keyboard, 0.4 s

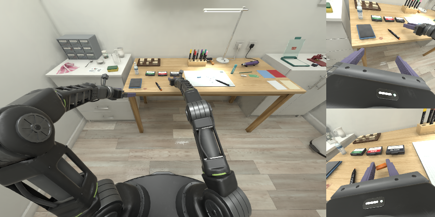R 77 535 851, -26 36 90, 96 0 28, 38. L -246 469 578, 33 60 73, 91 0 -42, 110. Camera 592, 0 74 68, 100 0 0

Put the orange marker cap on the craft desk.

R> d7 f30 s24 x3
